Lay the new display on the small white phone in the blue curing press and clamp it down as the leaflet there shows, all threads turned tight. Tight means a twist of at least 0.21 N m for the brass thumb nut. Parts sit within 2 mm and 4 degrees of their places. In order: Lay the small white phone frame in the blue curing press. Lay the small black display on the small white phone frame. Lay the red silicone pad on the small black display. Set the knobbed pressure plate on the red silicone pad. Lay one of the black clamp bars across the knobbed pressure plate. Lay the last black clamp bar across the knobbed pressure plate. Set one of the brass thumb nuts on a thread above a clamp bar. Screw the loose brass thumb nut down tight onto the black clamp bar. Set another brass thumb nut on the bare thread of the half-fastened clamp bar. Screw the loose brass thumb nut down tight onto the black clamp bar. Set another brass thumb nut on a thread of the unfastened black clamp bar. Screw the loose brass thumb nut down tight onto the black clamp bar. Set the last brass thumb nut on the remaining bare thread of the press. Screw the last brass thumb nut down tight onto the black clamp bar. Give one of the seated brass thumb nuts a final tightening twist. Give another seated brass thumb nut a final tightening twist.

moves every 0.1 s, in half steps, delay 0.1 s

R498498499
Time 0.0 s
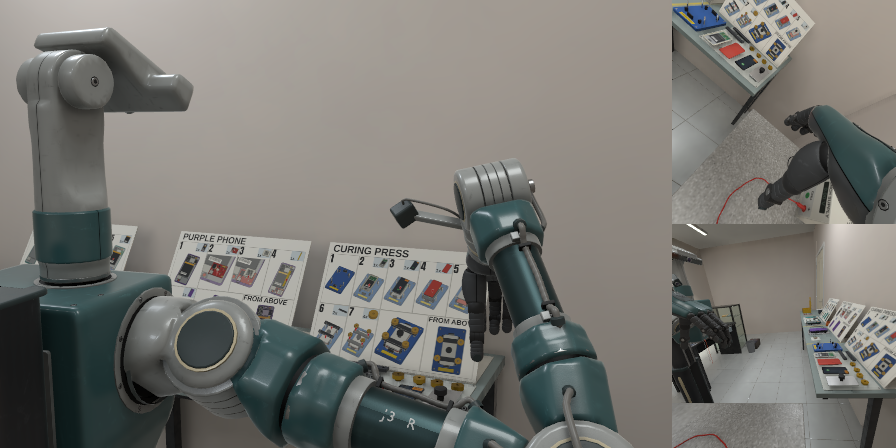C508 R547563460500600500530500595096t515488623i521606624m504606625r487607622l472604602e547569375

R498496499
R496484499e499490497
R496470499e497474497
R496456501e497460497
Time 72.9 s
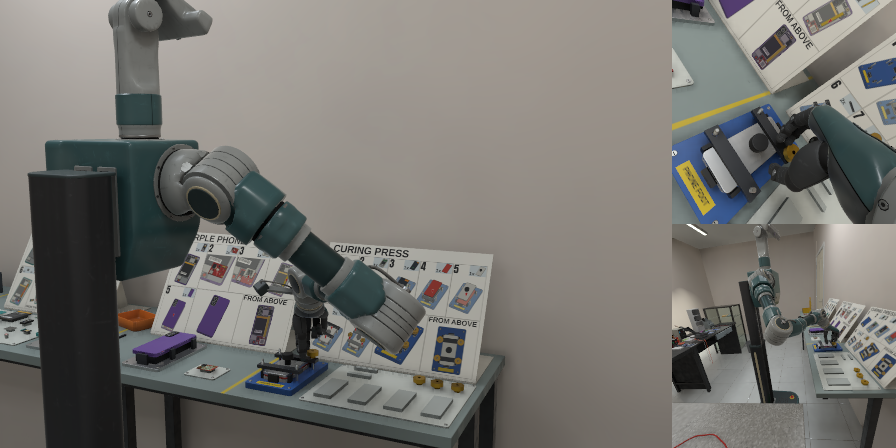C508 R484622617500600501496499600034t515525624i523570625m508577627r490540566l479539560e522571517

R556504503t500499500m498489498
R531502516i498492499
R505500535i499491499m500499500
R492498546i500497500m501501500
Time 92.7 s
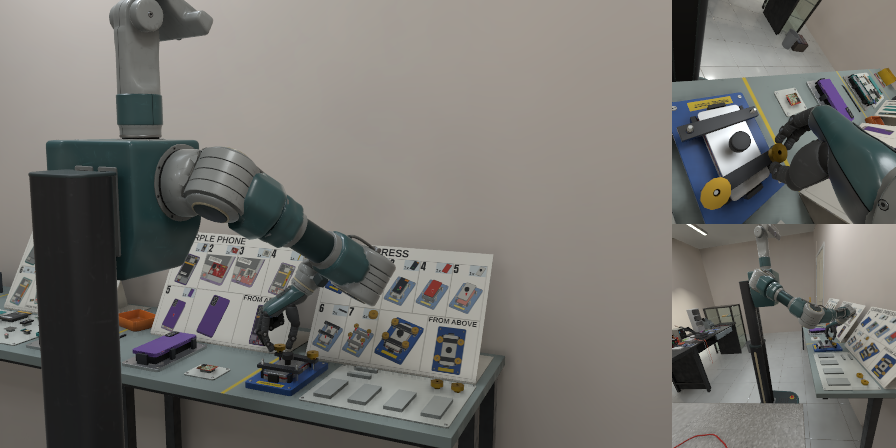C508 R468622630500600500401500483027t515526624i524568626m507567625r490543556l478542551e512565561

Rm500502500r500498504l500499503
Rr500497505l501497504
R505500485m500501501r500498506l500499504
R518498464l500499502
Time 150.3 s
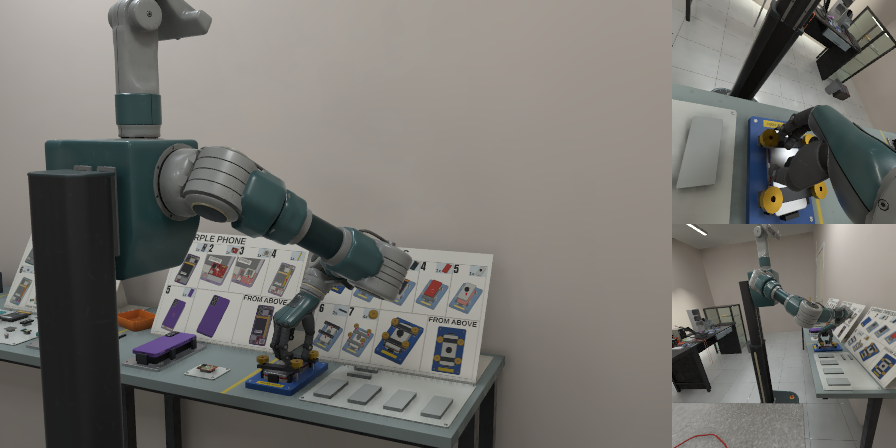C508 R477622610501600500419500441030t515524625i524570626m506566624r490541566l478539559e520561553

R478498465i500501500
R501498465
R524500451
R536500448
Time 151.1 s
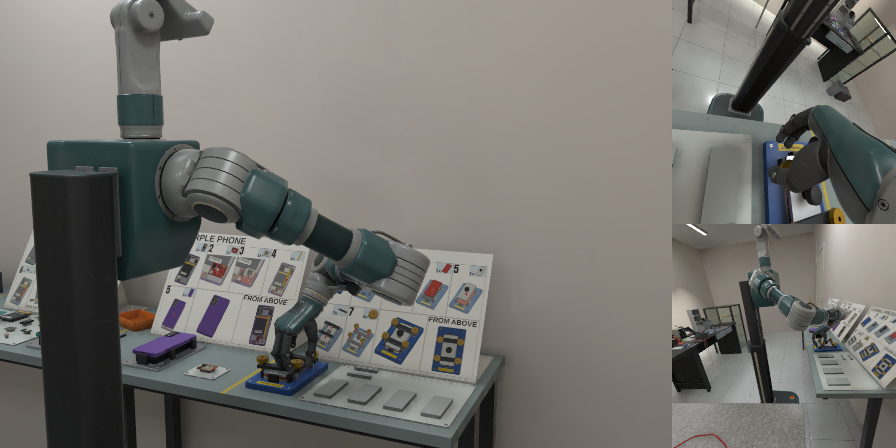C508 R482622597500600500419501441031t517524624i524570625m507569625r490541566l478539559e525560541

R517500533t498499500
R493500535
R469500551
R456500557m498493498
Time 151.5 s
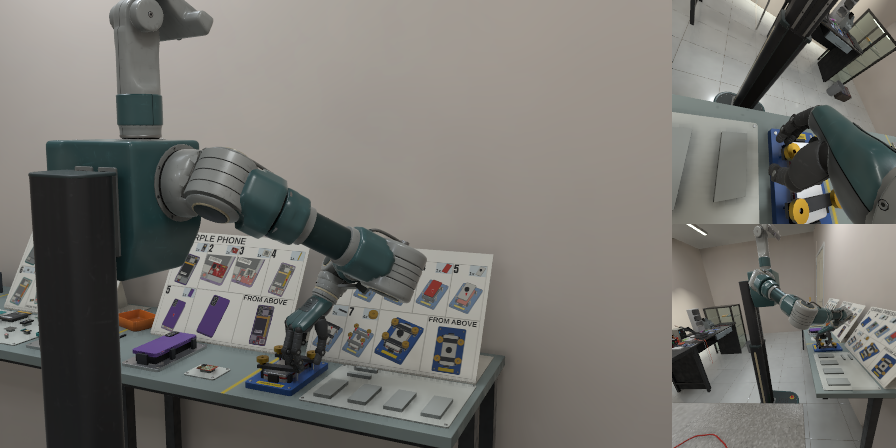C508 R484622603500600499420500441035t515524624i524570625m509578627r490541566l478539559e522561548

R462498545m497488497
R467498517i498491499m499493498
R463498486i498491499m500499501
R462500467i500498500m500502501e508502482
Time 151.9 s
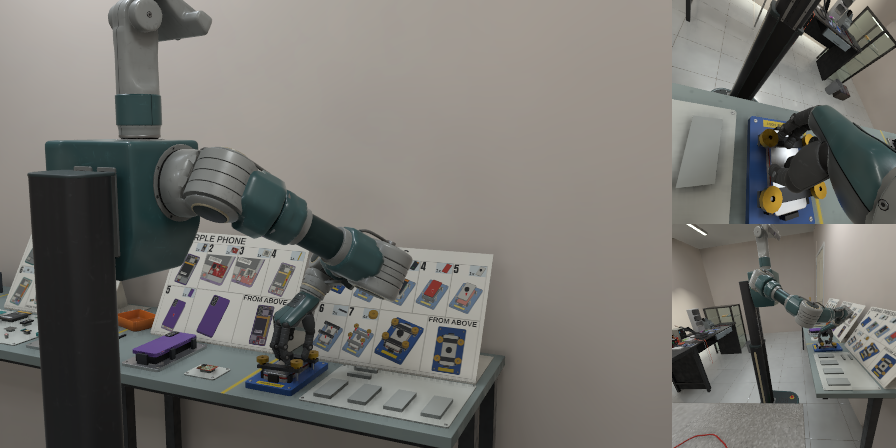C508 R476622610500600499419500441030t515524624i524570625m506567624r490541566l478539559e519562552

R478498465
R503500463
R526500452i500501500
R537500449
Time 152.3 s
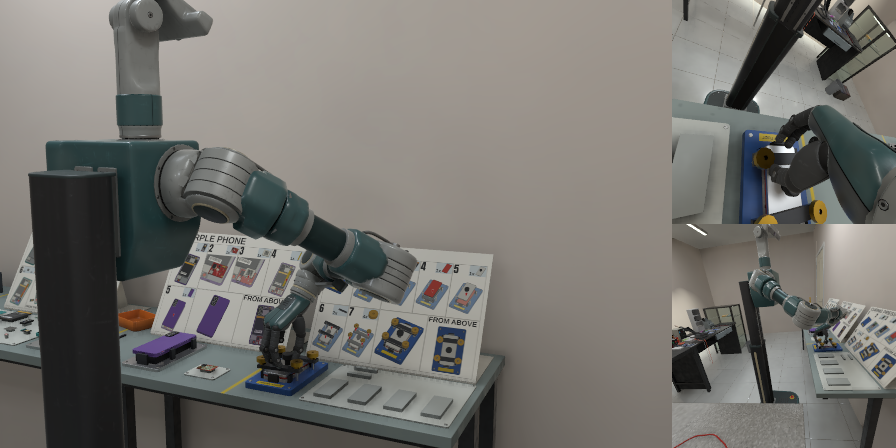C508 R474622603501600501419501441032t510522624i524569626m506570625r490541566l478539559e523562546

R534502459t509504501
R529502482t511510500
R534500513t504506500
R530498531t500501500
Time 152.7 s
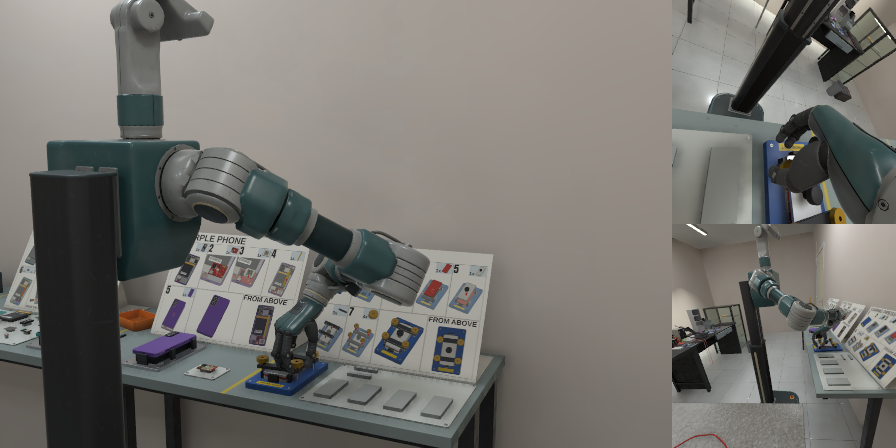C508 R482622597500600500419501441031t517524624i524570625m506570625r490541566l478539559e525560541

R515498532t498499500
R493498535
R471500552
R458500558m499492499
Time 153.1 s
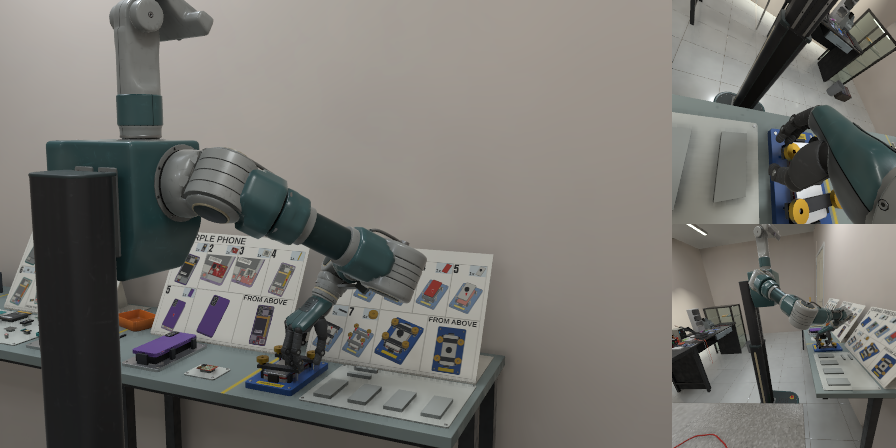C508 R484622603500600499420500441036t515524624i524570625m508579627r490541566l478539559e523561548

R462500545m499487497
R467498517i497491499m500494498
R463500486i498490499m500500499
R462498467i500497500m500502501
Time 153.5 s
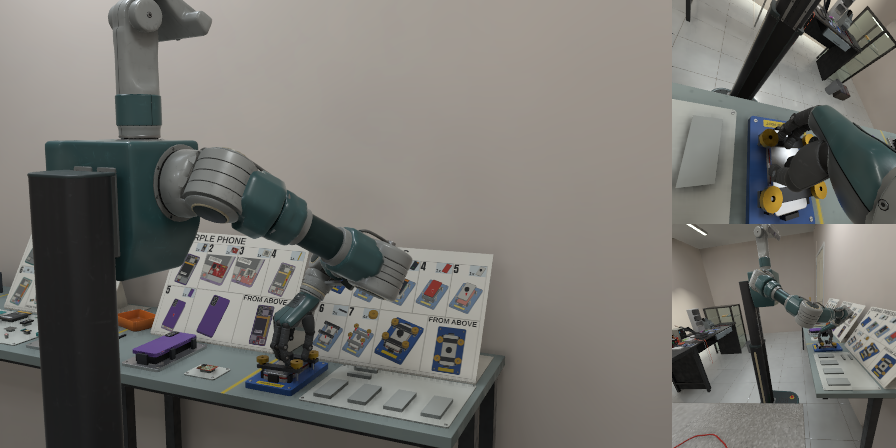C508 R477622610500600499419500441030t515524624i523570626m506567624r490541566l478539559e519562552

R478498465i501500500m500502501e511498480
R502500463
R526500452i500502500
R538500447
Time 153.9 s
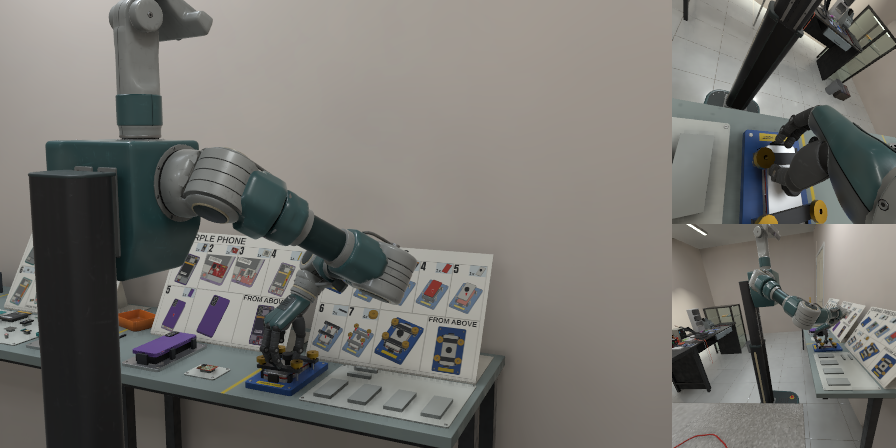C508 R474622603501600501419501441032t510522624i524569625m506570625r490541566l478539559e523562546

R537502457t509504500
R529502482t511510500
R531500514t504506500
R530498531t500501500
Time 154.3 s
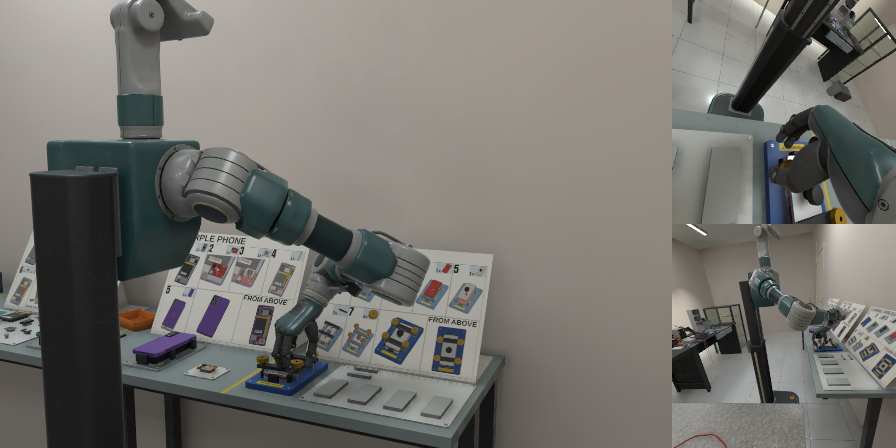C508 R482622597500600500419501441031t517524624i524570626m506570625r490541566l478539559e525560541

R517498533t498499500
R493498535
R469500551
R456500557m498493499
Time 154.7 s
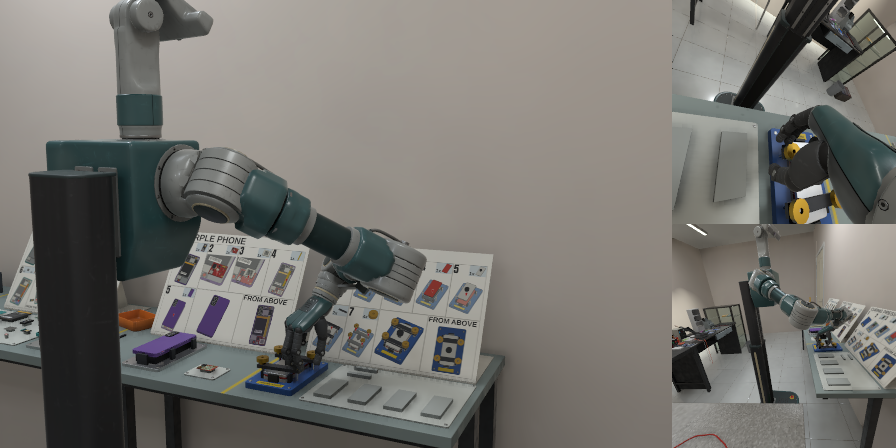C508 R484622603500600499420500441035t515524624i524570626m508578627r490541566l478539559e522561548

R462500545m498488497
R467500517i498491499
R463500484i498491499m500499500
R465498466i500498500m500502501e508502482
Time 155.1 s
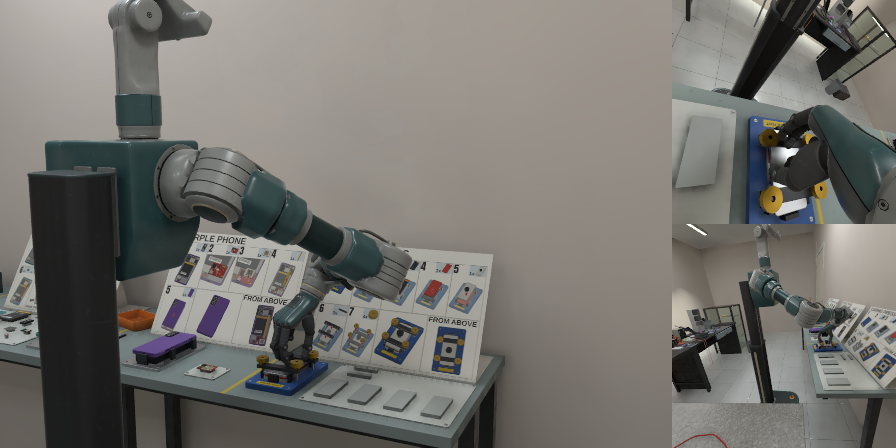C508 R476622610500600499419500441030t515524624i524570626m506568624r490541566l478539559e519563552

R478498465
R501498465
R524500451i500501500
R537500449
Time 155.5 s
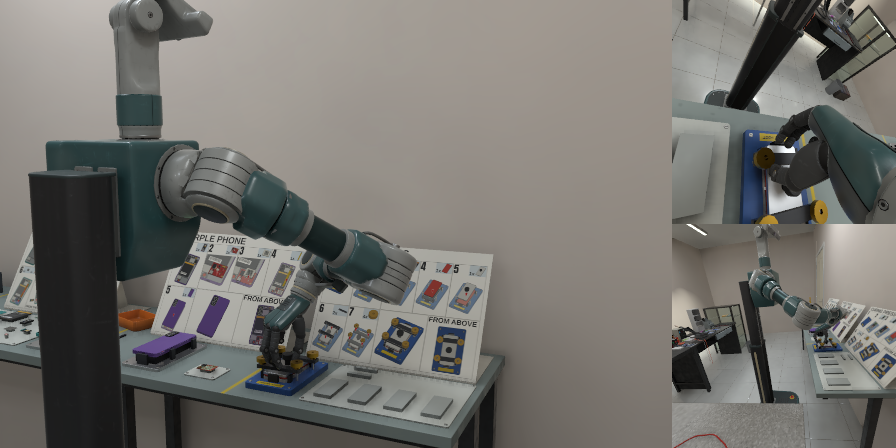C508 R474622603501600501419501441032t510522624i524569626m506570625r490541566l478539559e523562546

R537502457t509504500
R531500481t512510500
R534498513
R529500533t500501500
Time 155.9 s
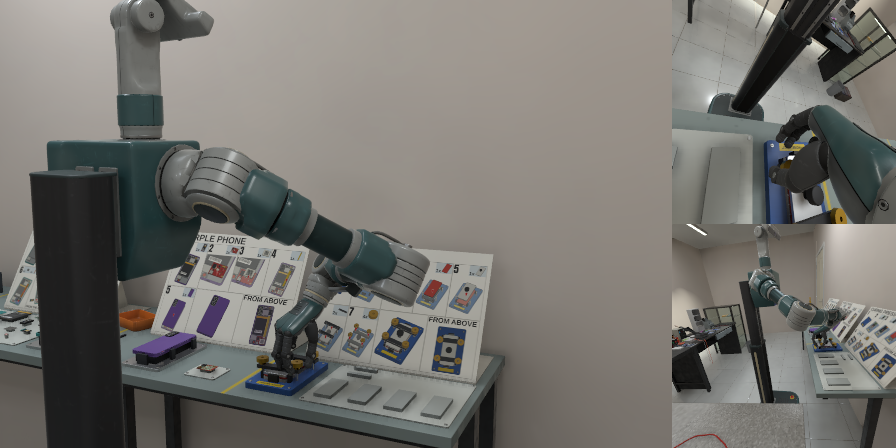C508 R482622597500600500419501441031t516524624i524570626m506570625r490541566l478539559e525560541

R514500534
R501500521t498499500
hold
Rm499494499
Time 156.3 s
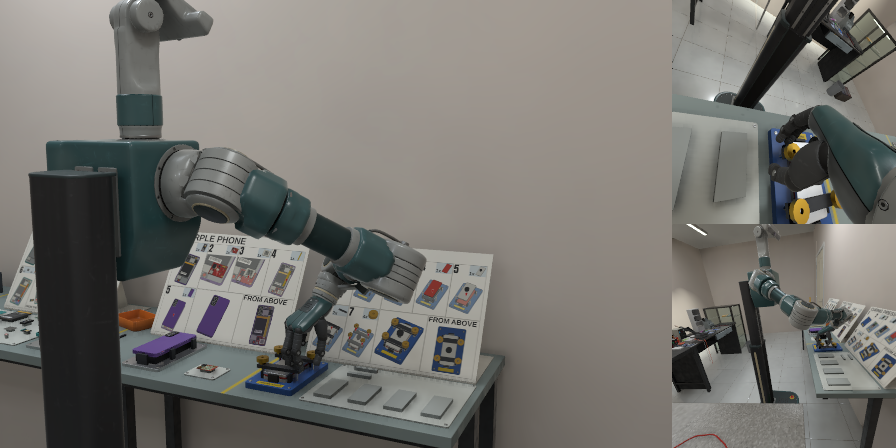C508 R485622602500600499419500441033t516524624i524570626m508575626r490541566l478539559e524560545

Rm498493498
Rm498492498
R494498511m498491498
R479498533m498490498
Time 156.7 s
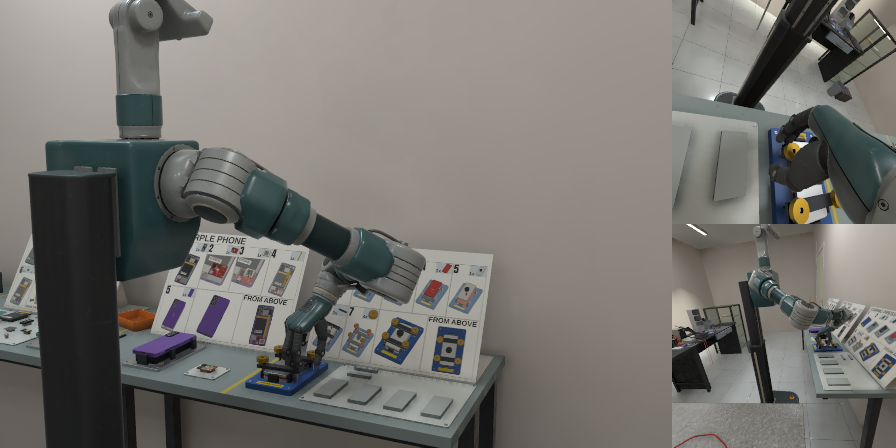C508 R485622602500600499420500440034t515524624i524570626m508575626r490541566l478539559e524560545

R461500555m497489497
R458500554m497485496
R466498533i498494499m498485496
R467498498i498490498m501500500e500498500
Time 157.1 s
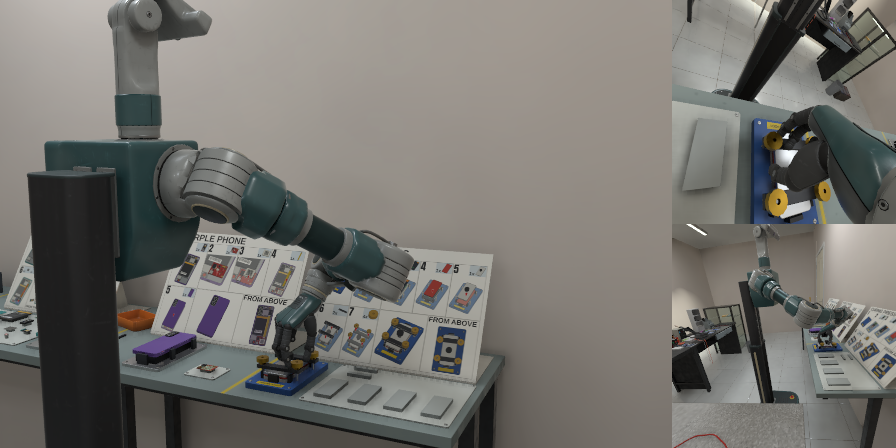C508 R478622610500600499420500441029t515524624i524572626m505563623r490541566l478539559e519562553

R462498473i499496499m501505502
R469498465i500499500m501507502
R488500467i500501500
R515500459
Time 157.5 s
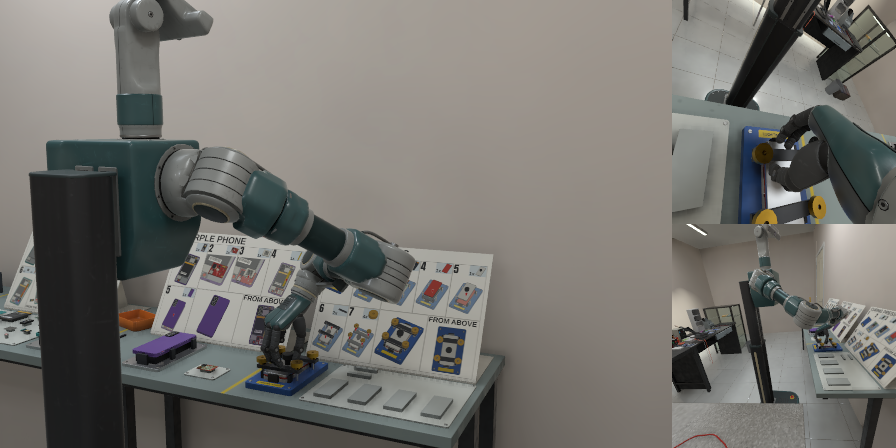C508 R473622605501600500419501441030t515524624i523569625m506569625r490541566l478539559e521562550

R534500448i500501500
R537500451
R532502466t511507500
R530500497t508510499
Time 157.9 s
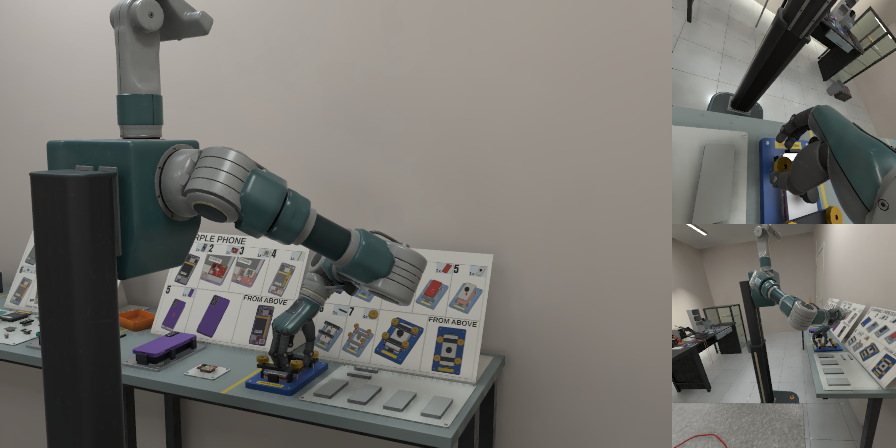C508 R480622597501600500419501441033t514522625i523570625m506570625r490541566l478539559e525561541

R534500524t502503500
R524500535t499500500
R504500533
R480498542m500499500
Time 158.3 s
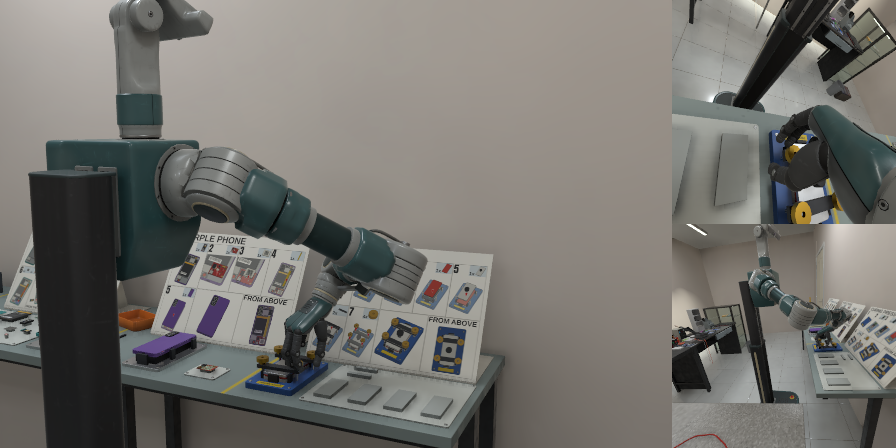C508 R485622601500600499419500441033t516524624i523570625m507574626r490541566l478539559e524560544

R460498559m499495499
R458500554m498490498
R466498535t499500500m499489497
R466498500i498490499m500498499e500500500
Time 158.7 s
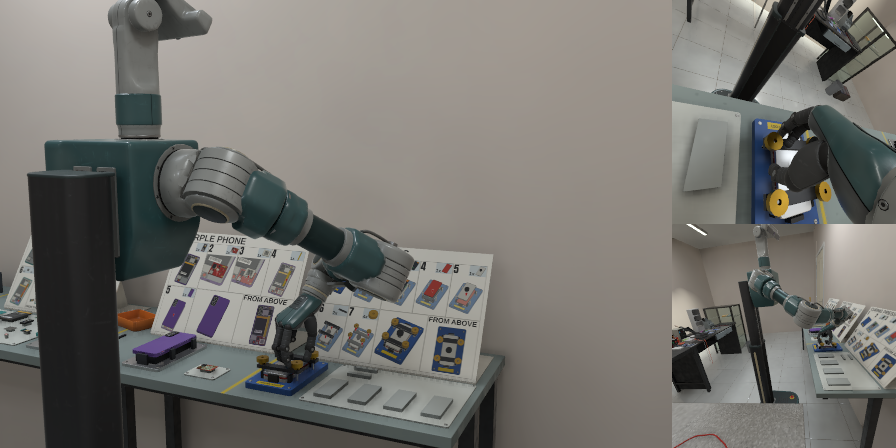C508 R478622610500600499420500441032t515524624i524573625m506568625r490541566l478539559e519562553

R462498473m500501500e507502485
R470498463i500499500m500502501
R488500467i501501500
R513500458
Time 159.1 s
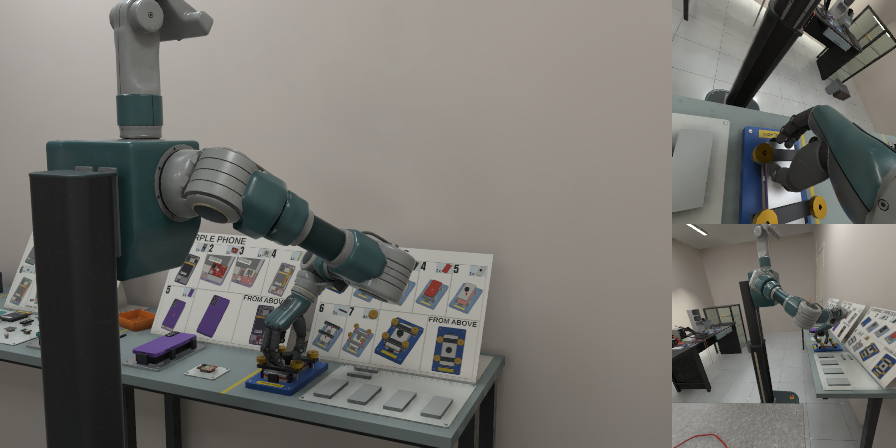C508 R473622605501600500419501441030t515524624i523569625m506570625r490541566l478539559e521562550

R534500448i500501500
R539500452t505501500
R531502468t512507500
R530500497t509510499
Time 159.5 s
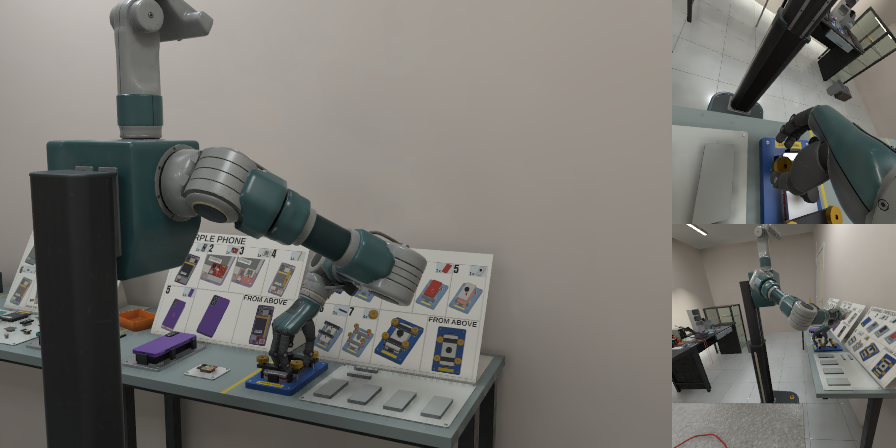C508 R480622597501600500419501441033t514522624i523569625m506570625r490541566l478539559e525561541

R534500524t502503500
R525500533t499500500
R504500533
R480498542
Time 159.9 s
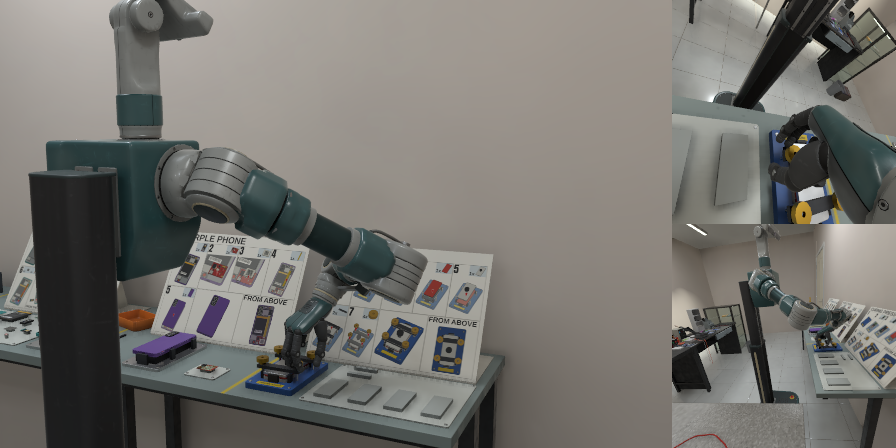C508 R485622601500600499419500441032t516524624i523569625m507574626r490541566l478539559e524560544

R460498559
R458500554m498490498
R464500535m499489497
R466500500i498490499m500497499e500498500
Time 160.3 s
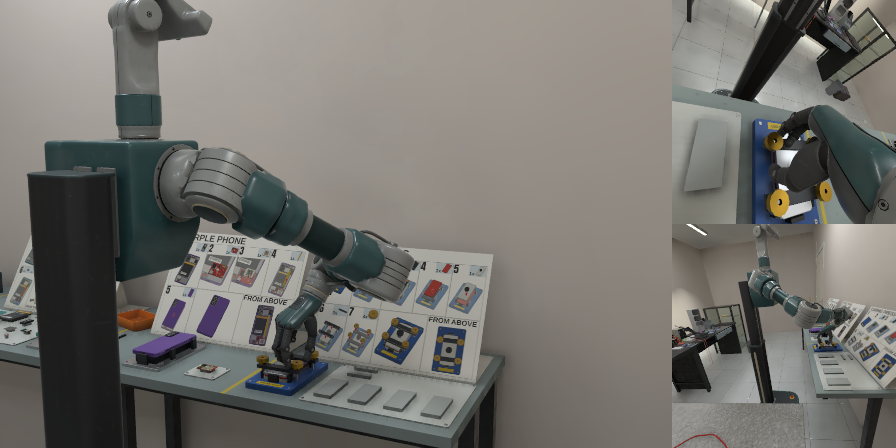C508 R478623610500600499420500441032t516524624i524573626m506569625r490541566l478539559e519562553

R462498473m500501500
R472496464i500499500m500502501
R488498467i500501500
R513500458
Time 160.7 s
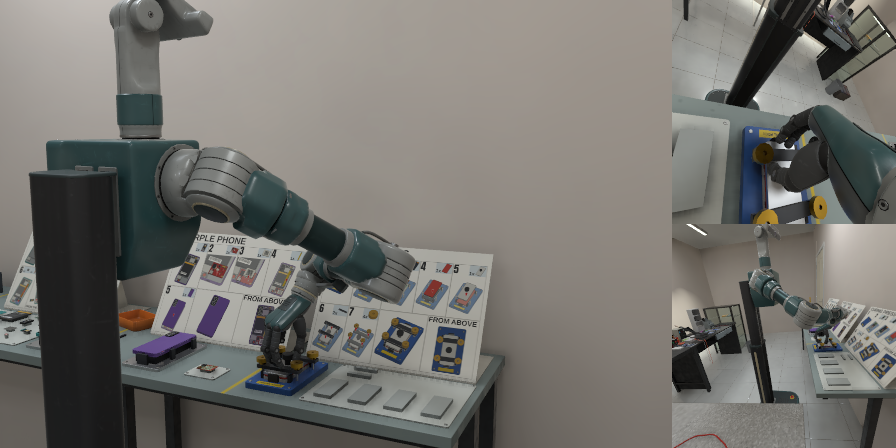C508 R473622605501600500419501441030t515524624i523569625m506570625r490541566l478539559e521562550

R532500447
R539502452
R532502466t511508501
R530500497t509510500
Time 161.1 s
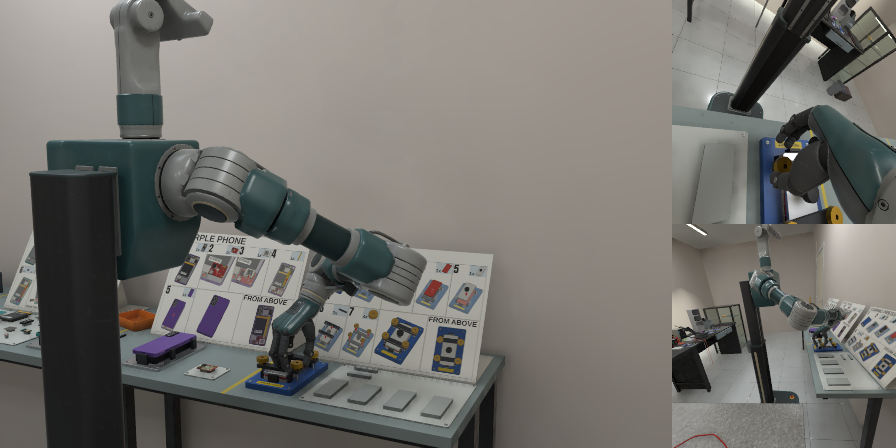C508 R480623597501600500419501441033t514522624i523569625m506570625r490541566l478539559e525561541

R534498524t502503500
R524500535t499500500
R504500533
R480498542t498499500
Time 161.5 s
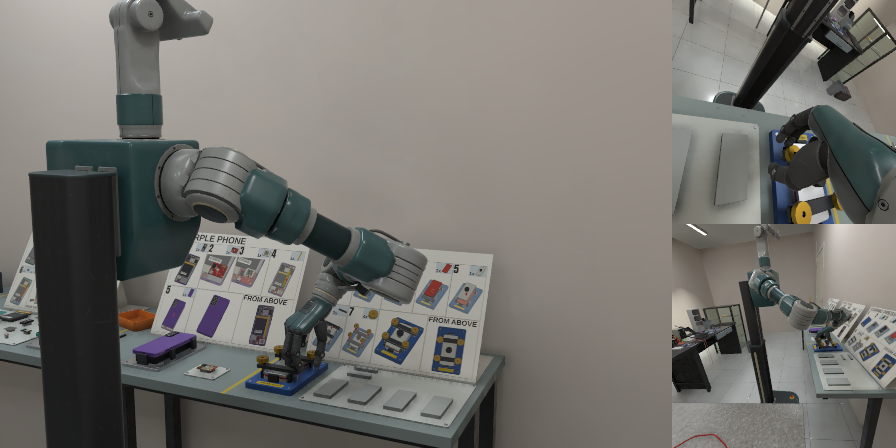C508 R485623601500600499419500441032t516525625i523569625m507574626r490541566l478539559e524560544

R461498557
R457500555m498490498
R464500535m498488497
R466500502i498490499m500497499
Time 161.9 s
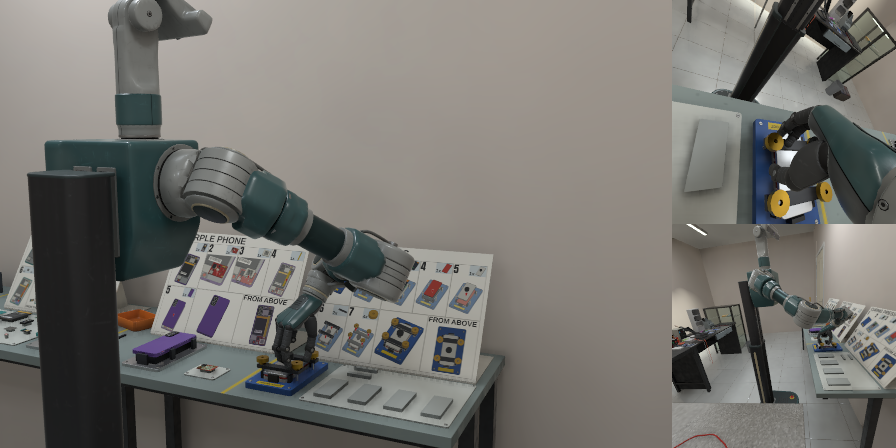C508 R478623610500600499420500441031t515524625i524572626m506568625r490541566l478539559e519562553

R462498473m500501500e507502485
R470498463i500499500
R488498465i500501500
R513500458
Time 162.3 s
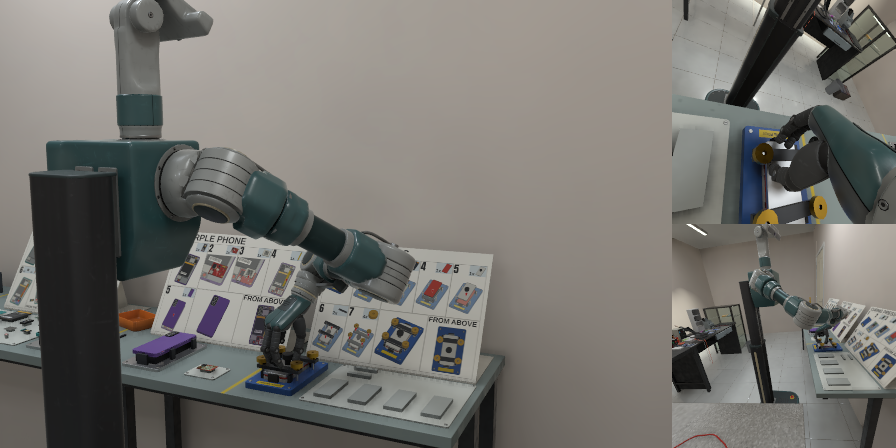C508 R473622605501600500419501441030t514524625i523569625m506569625r490541566l478539559e521562549

R534500448
R538500453t506501500
R534500467t513506500
R531500495t512511499
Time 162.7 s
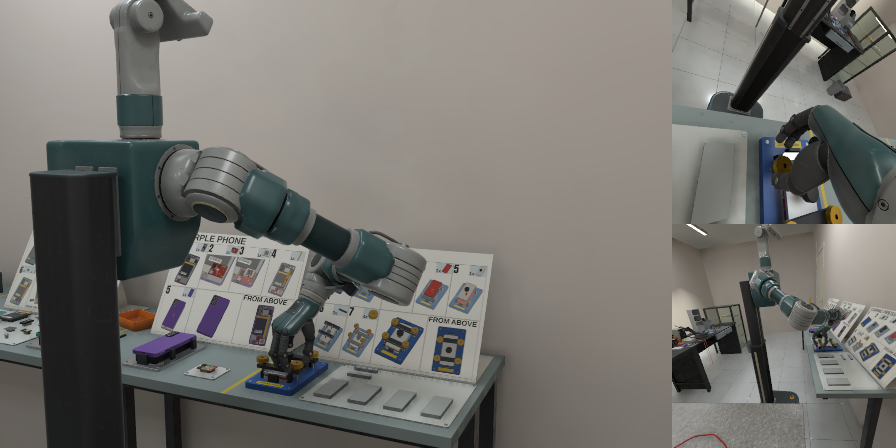C508 R480622597500600500419501441033t514521624i523569625m506569625r490541566l478539559e525561541

R534500524t503504499
R522500535t499500500
R504500533
R480498542t498499501
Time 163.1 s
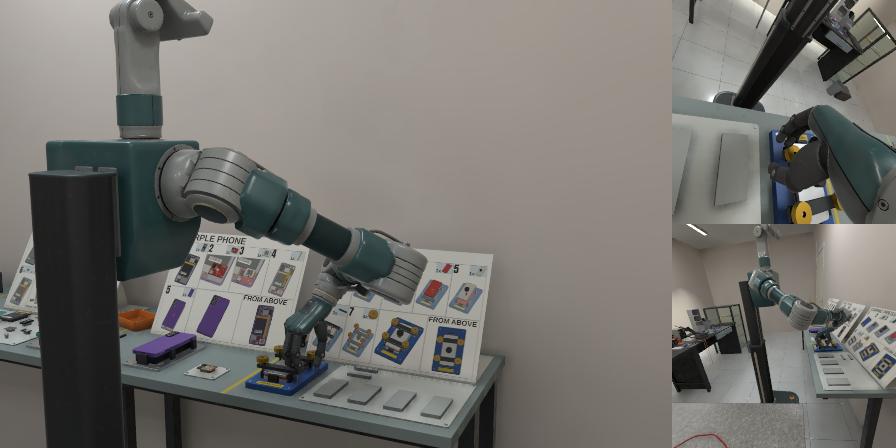C508 R485623601500600499419500441032t516524624i523569625m507573626r490541566l478539559e524560544

R460498559
R452498558m498493499
R462500538m497487498
R485500493i497491499e509496484
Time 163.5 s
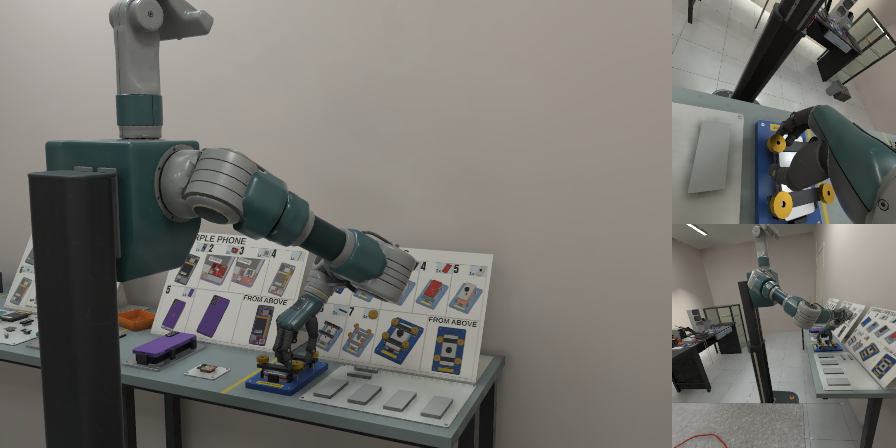C508 R478623610500600499420500440033t515524625i524573626m507569625r490541566l478539559e519562553

R505502451i499494499m499500500e525492454
R510500449i500499500
hold
hold
